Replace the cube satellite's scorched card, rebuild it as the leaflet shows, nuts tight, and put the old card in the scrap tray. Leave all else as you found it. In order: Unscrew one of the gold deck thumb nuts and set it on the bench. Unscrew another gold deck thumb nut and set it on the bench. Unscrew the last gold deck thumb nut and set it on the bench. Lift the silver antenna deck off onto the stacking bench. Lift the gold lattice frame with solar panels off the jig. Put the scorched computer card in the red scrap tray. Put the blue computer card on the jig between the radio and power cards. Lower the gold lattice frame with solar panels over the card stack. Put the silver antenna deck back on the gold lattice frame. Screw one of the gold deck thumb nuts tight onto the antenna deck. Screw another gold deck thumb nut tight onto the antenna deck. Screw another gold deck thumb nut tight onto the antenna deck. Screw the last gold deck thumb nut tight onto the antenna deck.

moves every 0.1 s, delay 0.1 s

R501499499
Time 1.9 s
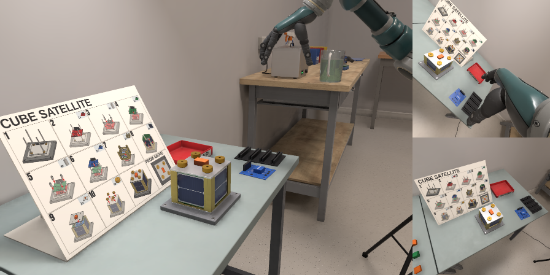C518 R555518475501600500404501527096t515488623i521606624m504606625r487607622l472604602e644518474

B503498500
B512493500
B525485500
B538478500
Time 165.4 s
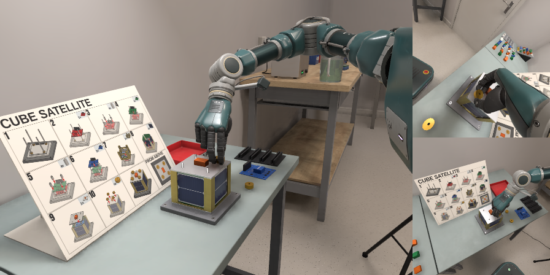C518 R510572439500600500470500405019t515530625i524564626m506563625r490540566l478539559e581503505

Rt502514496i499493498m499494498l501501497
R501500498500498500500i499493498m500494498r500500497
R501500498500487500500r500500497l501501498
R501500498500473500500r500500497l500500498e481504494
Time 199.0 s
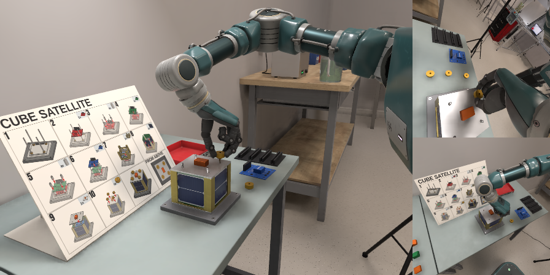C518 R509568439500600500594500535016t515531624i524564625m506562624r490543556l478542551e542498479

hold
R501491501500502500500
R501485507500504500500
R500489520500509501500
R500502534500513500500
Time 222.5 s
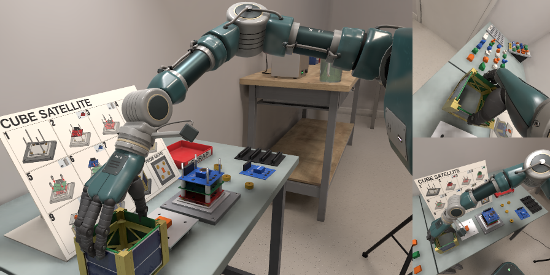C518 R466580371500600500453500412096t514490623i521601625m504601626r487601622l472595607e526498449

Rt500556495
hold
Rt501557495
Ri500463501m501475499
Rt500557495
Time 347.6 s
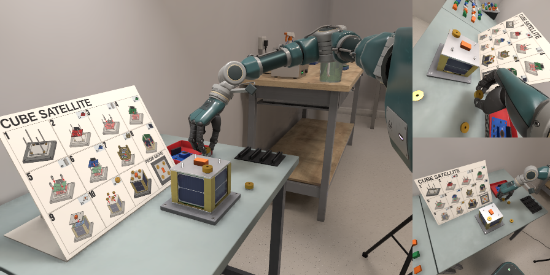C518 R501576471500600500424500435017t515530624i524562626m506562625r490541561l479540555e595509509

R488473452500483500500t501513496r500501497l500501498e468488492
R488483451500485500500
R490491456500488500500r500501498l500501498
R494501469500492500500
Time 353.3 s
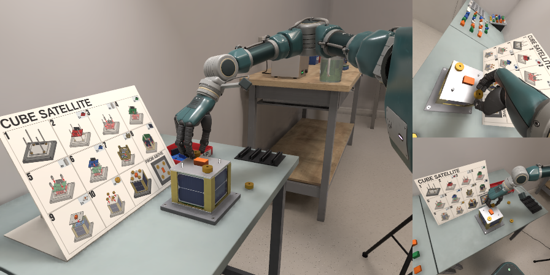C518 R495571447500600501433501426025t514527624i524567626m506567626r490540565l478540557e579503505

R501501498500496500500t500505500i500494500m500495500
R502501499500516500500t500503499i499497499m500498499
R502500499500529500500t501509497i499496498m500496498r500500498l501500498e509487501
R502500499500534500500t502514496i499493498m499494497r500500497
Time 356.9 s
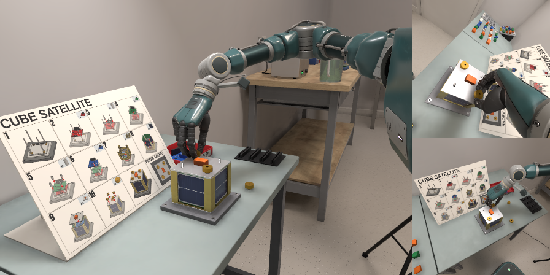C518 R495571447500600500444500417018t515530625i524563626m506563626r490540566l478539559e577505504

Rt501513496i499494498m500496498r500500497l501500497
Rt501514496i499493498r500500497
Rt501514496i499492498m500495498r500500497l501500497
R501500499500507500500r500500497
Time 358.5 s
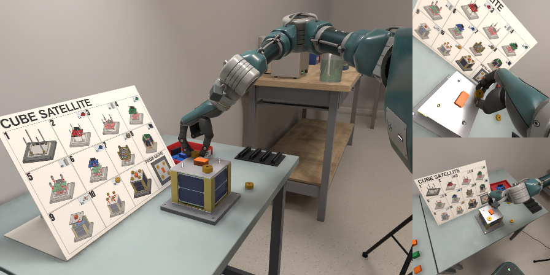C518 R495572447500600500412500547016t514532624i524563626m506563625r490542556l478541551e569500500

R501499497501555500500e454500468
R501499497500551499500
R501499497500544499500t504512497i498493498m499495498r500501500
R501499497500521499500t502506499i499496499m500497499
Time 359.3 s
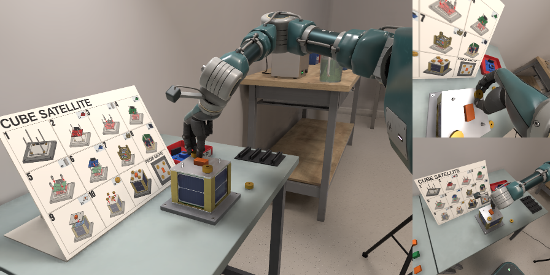C518 R495571447500600500450500587019t514530624i525565626m507564625r490542556l478541551e552500489

R501498499500448500500e544503529
R501498499500448500500
R501499499500449501500e545503523
R501500500499452501500i500501500m500501500r500500502l500499501
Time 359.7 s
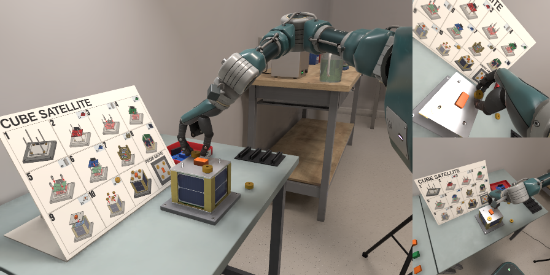C518 R495571446501600501405501532023t514528624i524566626m507566625r490542556l478541551e568500499

R501499500499456501500
R501499500500460500500r500500501l500500501e519496506
R500499500500463500500
R499499500499465500500
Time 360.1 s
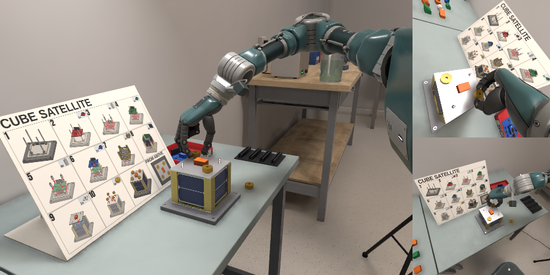C518 R495571447501600501404501472024t514528624i524567626m507567625r490542558l478541552e580500504

R499500500499466501500r500500502l501500502e503517504
R500500500500465501500t501499500r500499505
R501502499500465500500t501502501i500495500m500497500r500498508l501498507
R500501498500472500500t501504501i500493500m500495500r500499506
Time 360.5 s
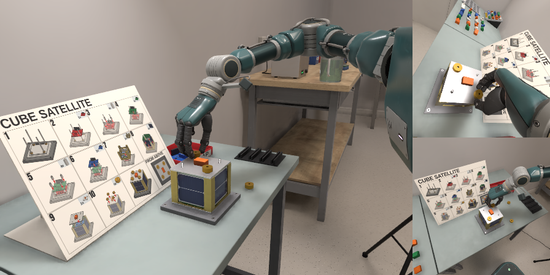C518 R495571447500600501428500431024t514528624i524567626m507567625r490541562l478541554e580504505

R501502498500485500500t501505500i500494499m500495500
R502501499500506500500t501504499i499497499m499499499
R502501499500524500500t501510497i499496498m499498498r500500498l500501498
R502500499500533500500t501514495i499493497m499495497r500500497l501500497
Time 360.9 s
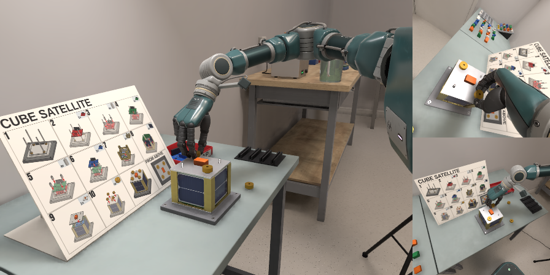C518 R495572447501600500435500424019t515530625i524563626m506564625r490540566l479539560e578506505

R501499499500535500500m500493498r500500497l501500497
R501500498500536500500t501513496i499492498m500492497r500500497l501501497e503502501
R501499498500539500500i498492498r500500497l501500498
R501499499500542500500r500500497l500500498
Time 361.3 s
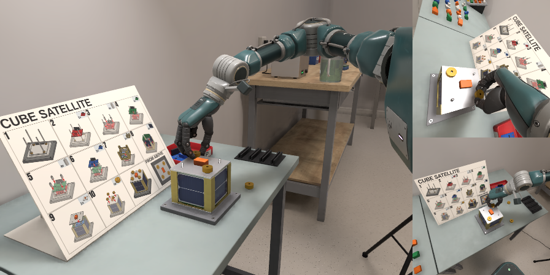C518 R495572447500600500407501464016t514532624i524562625m506564625r490540562l479540555e581504505

R501499499501546500500r500500497l500500498
R501499498501550500500
R500499498500553500500r500501497l500501498
R500499498500554500500
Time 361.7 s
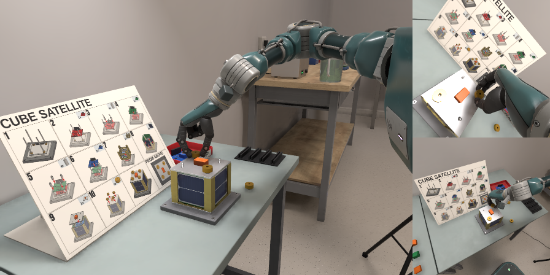C518 R495572447500600500404500528016t514532624i524562625m506564625r490540559l479540553e574505503

R501499498500554500500e453497472
R501499498501554499500r500501499l500501499
R501498498501551499500e460500470
R501499498500545499500e468493472
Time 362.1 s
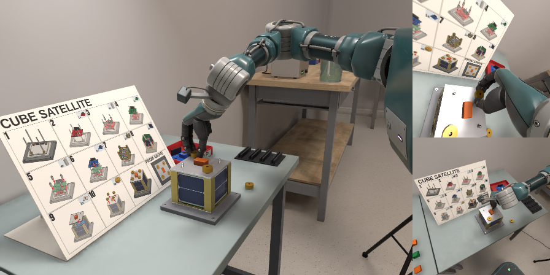C518 R494572446500600500449500586016t514532624i524562625m506564625r490541557l478541551e556505493

R502498498500524500500t501506498i499496499m500496499e483486482
R502498498501494500500t501500500i500500501m500499500
R502498499500469500500t500499500i500501500m500501500e520492516
R502497500500455499500t500498500i500501499m500501499
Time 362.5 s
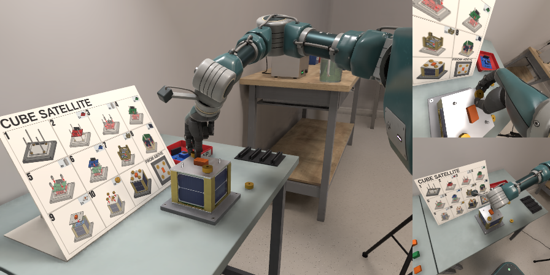C518 R494571446500600501466499594019t515531624i524564626m506565626r490542557l478541551e549502487

R502498500500449499500t499498500i500501499m500502499e540496529
R501498500500447500500m500502500
R501499499499447501500m500500501
R501499499499447501500m500499500e547504524
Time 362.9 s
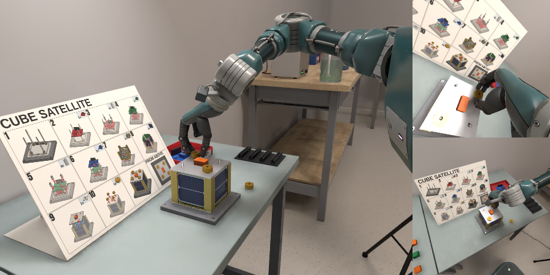C518 R495571447501600501414500551022t514529624i524566625m506567625r490542557l478541551e563500497

R501499500500450501500
R500498500500454501500t500499500i500501500r500499501l500499501
R501499499500457501500e521498507
R500499499499460501500
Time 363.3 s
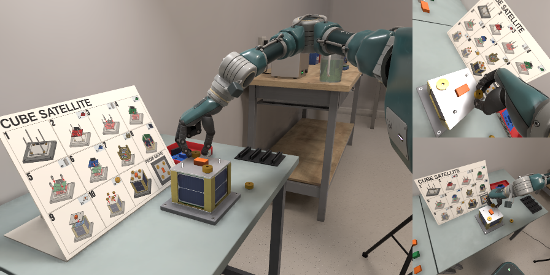C518 R495571447501600501401502487023t514528624i524566626m506566625r490541557l478541552e577501504

R500498499499463501500
R499499500499465501500
R500500500500465501500r500500502l500500502
R500501499500465501500t501502500i499497500m500498500r500500508l501499508
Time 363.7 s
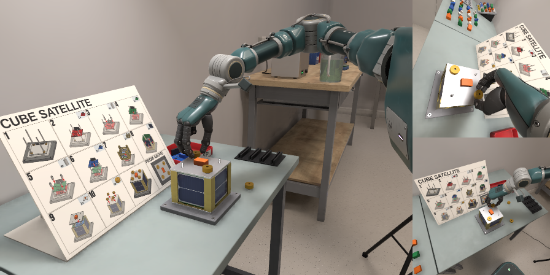C518 R495571447501600501420501440023t514528624i524566625m506566625r490541558l478540552e580501504

R501501498500473501500t501504500i499494500m500496500
R501501498499483500500
R501501499500492500500t500499500i500499499m500501500l500500501
Rt500505499i500497499m500499500l500500499
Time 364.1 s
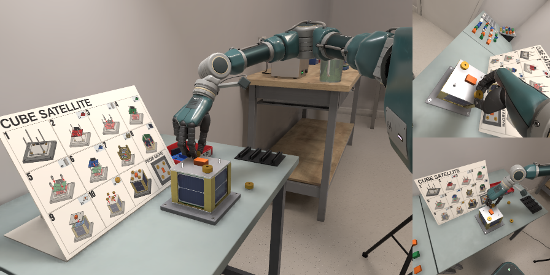C518 R495571447500600500444500417019t515529624i524563626m506564625r490541566l479539560e578506504

Rt501511497i499495498m500496498r500500497l500500497
Rt501510498
Ri499494499m500495499r500500497l501500497
R501500499500508500500m500495499r500500497
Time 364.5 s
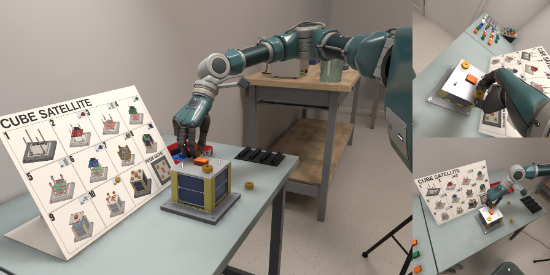C518 R495572447500600500445500416017t515531624i524563625m506564625r491541563l479539557e577506504

R501500499500521500500l501501498
R501500499500530500500t501510497r499500497l500500498
R501500499500534500500i499494498m500495498l500500498
R502500499500534500500t502511497m500494498r500501497l500500498e506495501
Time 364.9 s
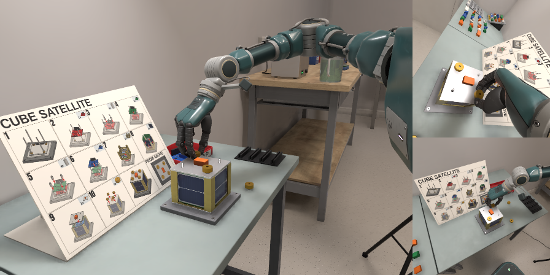C518 R495572447500600500423501436017t515531624i524563626m506563625r490540560l479540554e580504505

R502500498500536500500t502512496i498493497m500494497l500501498e502505501
R501500498500538500500r500501498l500501498
R501500498500540500500m499493497r499501498
R501500498500544500500i499492498l500501499
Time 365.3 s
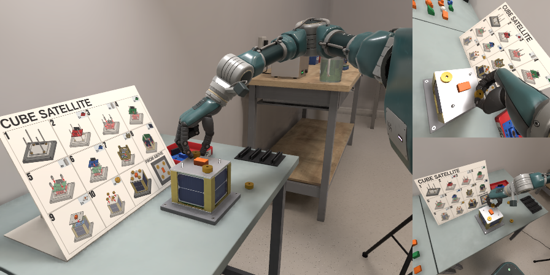C518 R495572447500600500402500482016t515532624i524563625m506563625r490541557l478541552e580504505

R501500498500549500500r500502499e468498487
R500499498500553500500
R500499498500555499500
R500499498500555499500e453498472
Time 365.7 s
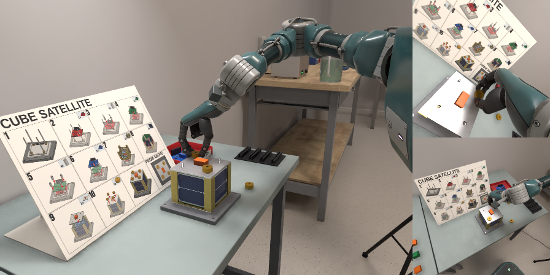C518 R495572447500600500412500548016t515532624i525562625m505562625r490543556l478542551e569503500

R500499498501554499500
R501499497501550499500e461501470
R501499497501543499500t502511497i498494498m501496498e470496474
R501498498500519499500t501505499i499497499m500498499e487489486
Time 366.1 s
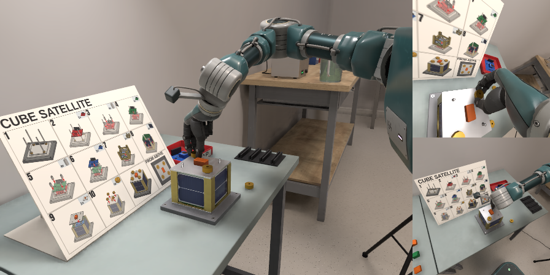C518 R495572447500600500466500594016t514532624i525562625m505562625r490543556l478542551e552503489

R501498498500489499500t500499500i501500500m499500500
R502498499500465500500i500501500m499500500e522492517
R502498499500454500500t500498500i500501500m500501500
R501497499500449500500t500498500i500501500m501502500
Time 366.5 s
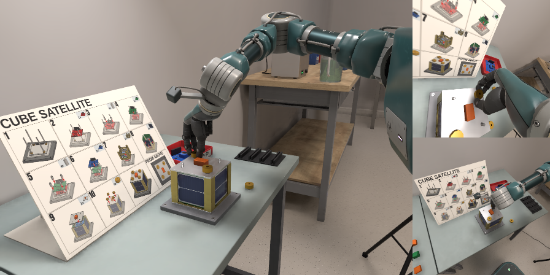C518 R495571447500600501448500586019t515530624i525564626m505564625r490543556l478542551e552500489

R501498499500448500500e545502529
R501499500500448500500
R501499500500449500500
R501499500499452500500t500501500e539504518
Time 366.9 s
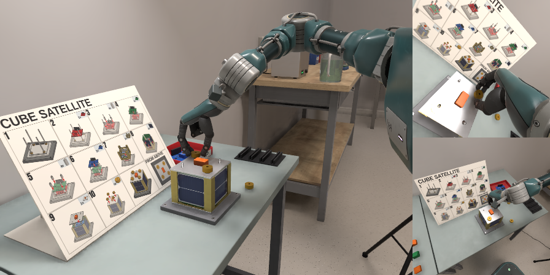C518 R495571447501600501405500530022t514528624i525565626m506566625r490543556l478542551e568500499

R500499499499456501500
R500500499499460501500e519495506
R500500500499463500500
R500499500499465500500
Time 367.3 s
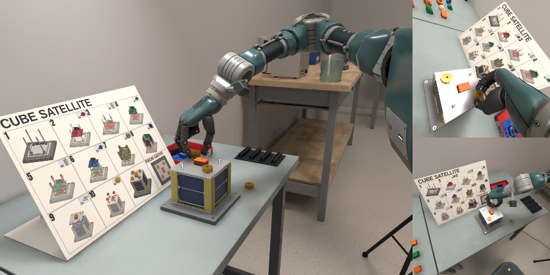C518 R495571447500600501404501471021t514529624i525565626m506566625r490543556l478542551e579500504

R500500500500466500500
R500501500500465501500m499499499
R500501499500466501500t501502501i499495500m501497501r500497510l501497509
R500501498499474500500t501503501m501496501
